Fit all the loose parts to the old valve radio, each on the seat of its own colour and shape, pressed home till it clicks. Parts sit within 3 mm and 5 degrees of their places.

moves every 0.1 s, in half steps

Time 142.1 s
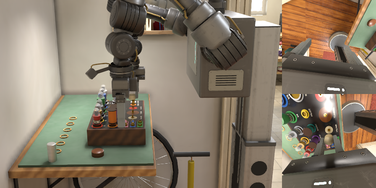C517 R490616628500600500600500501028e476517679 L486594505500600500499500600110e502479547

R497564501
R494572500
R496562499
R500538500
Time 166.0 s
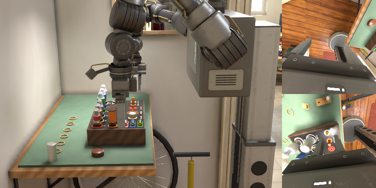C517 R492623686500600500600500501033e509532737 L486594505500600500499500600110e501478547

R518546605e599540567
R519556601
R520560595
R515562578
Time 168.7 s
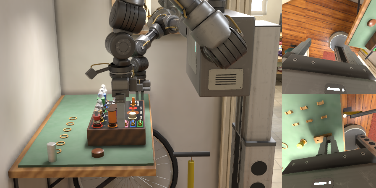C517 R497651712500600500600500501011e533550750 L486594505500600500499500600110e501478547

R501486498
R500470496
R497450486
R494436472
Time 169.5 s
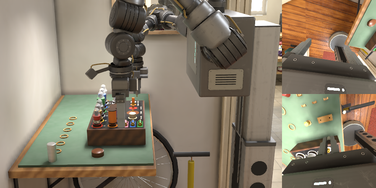C517 R493630697499600501600501501011e524543747 L486594505500600500499500600110e501478547

R481444425e429442456
R483460432e434448454
R488488448e445466458
R491510462
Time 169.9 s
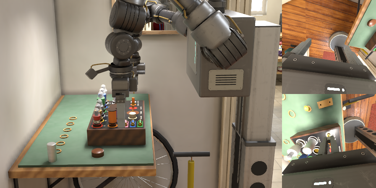C517 R490624685500600500600500501011e511532738 L486594505500600500499500600110e501478547

R494524481
R498524495
R500514500
R502504501500500500500
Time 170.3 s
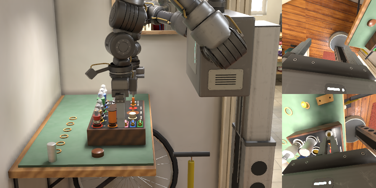C517 R490627683500600500600500500011e507534736 L486594505500600500499500600110e501478547

hold
hold
hold
hold
hold
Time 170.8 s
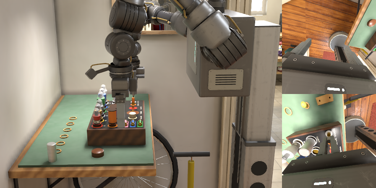C517 R490627683500600500600500500011e507534736 L486594505500600500499500600110e501478547

R500502500
R497508501
R497512501
R500514500
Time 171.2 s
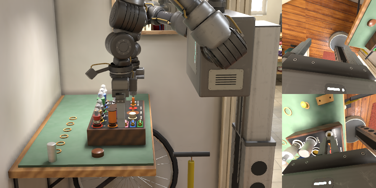C517 R490629683500600500600500501011e507535736 L486594505500600500499500600110e501478547

R500514500
R500516500
R500518500
hold
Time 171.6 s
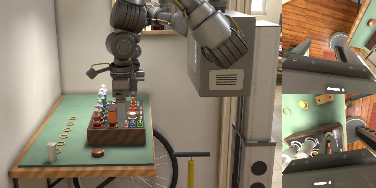C517 R490631683500600500600500500011e506537736 L486594505500600500499500600110e501478547

R500510500
R500512500
R500514500
R500514500
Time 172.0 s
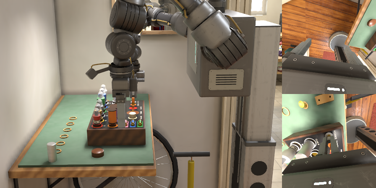C517 R490632683500600500600500500011e506537735 L486594505500600500499500600110e501478547

hold
hold
hold
R500500500
R500500500500500500514
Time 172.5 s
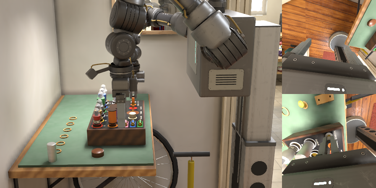C517 R490633683500600500600500500011e506538735 L486594505500600500499500600110e501478547

hold
hold
hold
hold
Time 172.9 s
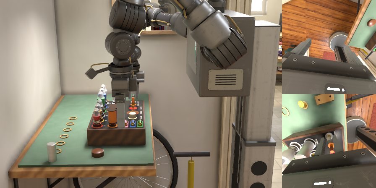C517 R490633683500600500600500501025e506538735 L486594505500600500499500600110e501478547

hold
R500482500
R497464501500500500514
R493448508
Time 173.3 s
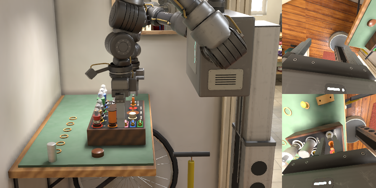C517 R489628684500600500600500501027e507535736 L486594505500600500499500600110e501478547

R488448521
R476468542
R464496561
R455528575
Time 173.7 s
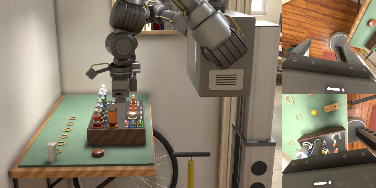C517 R484623693500600500600500500039e513533740 L486594505500600500499500600110e501478547

R452548580e523524517
R453560579500498500500
R456562571
R465562559
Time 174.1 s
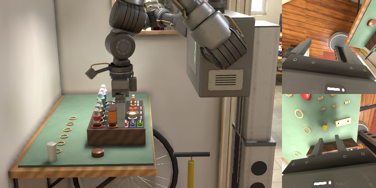C517 R474635708501600499600499501039e517539743 L486594505500600500499500600110e502478547

R476558542
R488546521
R495532507
hold
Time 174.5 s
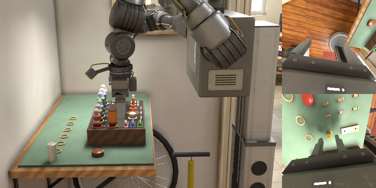C517 R472644712500600499600500501039e515543742 L486594505500600500499500600110e502478547

R501504498
hold
hold
hold
R500512500
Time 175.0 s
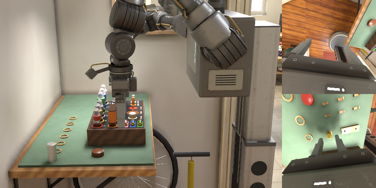C517 R472644712500600500600500501039e515544742 L486594505500600500499500600110e502478547

R503526499
R503536499
R500534500
R500528500
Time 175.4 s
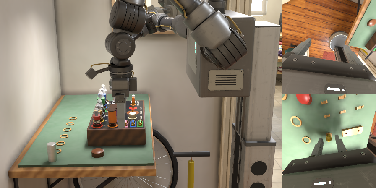C517 R472650712500600500600500501039e514547741 L486594505500600500499500600110e502478547

R500518500
hold
hold
hold
R502500501500500500461
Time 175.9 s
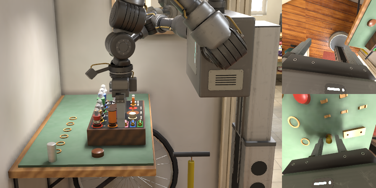C517 R472652712500600500600500501039e513548741 L486594505500600500499500600110e502478547

hold
hold
hold
hold
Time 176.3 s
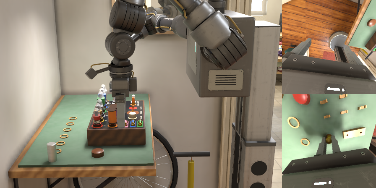C517 R472653712500600500600500501017e513548741 L486594505500600500499500600110e502478547

hold
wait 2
R501480498
R501456498
R500424496
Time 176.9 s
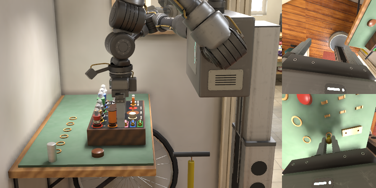C517 R472647712500600500600500501017e515546742 L486594505500600500499500600110e502478547

R499404491
R498390478
R498392461
R497402439e476444478
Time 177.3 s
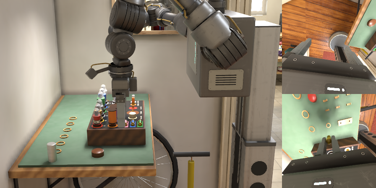C517 R472625707499600500600501501017e517538743 L486594505500600500499500600110e502478547

R496416419e460432464
R496434404e447438452
R495452393e438452442
R496470385
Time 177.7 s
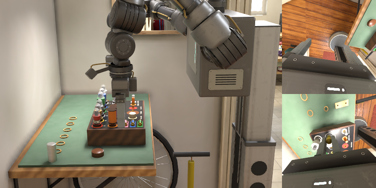C517 R471613687500600500600500501017e507525734 L486594505500600500499500600110e501478547

R497484383500500500500
R496496381
R495506383
R496526387e428504407
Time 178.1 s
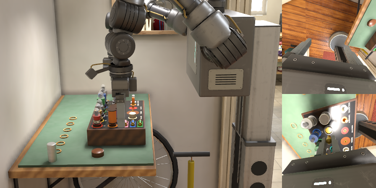C517 R470613663500600501600500501017e492522718 L486594505500600500499500600110e501478547

R498544399
R498560426
R497568456
R498558482
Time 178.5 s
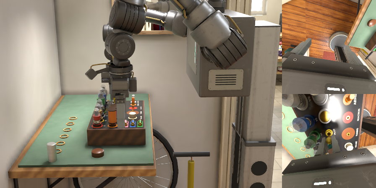C517 R470625649500600501600500501017e481529703 L486594505500600500499500600110e501478547

R500540496500502500500
R502518501
R502506501500500500500
hold
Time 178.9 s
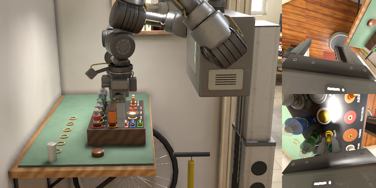C517 R470629649500600501600500501017e480533702 L486594505500600500499500600110e501478547

hold
hold
R500500500
R500504500
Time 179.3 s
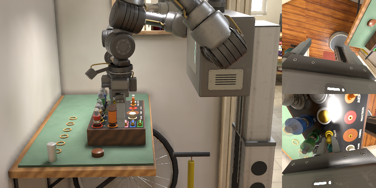C517 R470629649500600501600500501017e480533702 L486594505500600500499500600110e501478547

R501510498
R502514501
R502516501
R500516500
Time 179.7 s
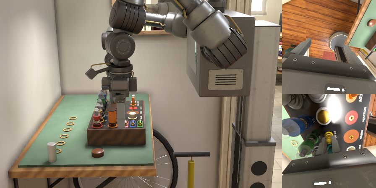C517 R470632649500600501600500501018e479535702 L486594505500600500499500600110e501478547

R500514500
R500514500
R500514500
R500518500
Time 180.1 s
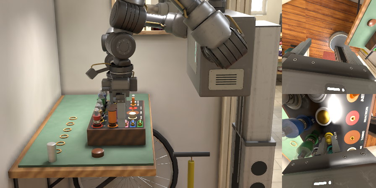C517 R470633649500600501600500501018e479536702 L486594505500600500499500600110e501478547

hold
R500518500
R500520500
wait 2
R498502499
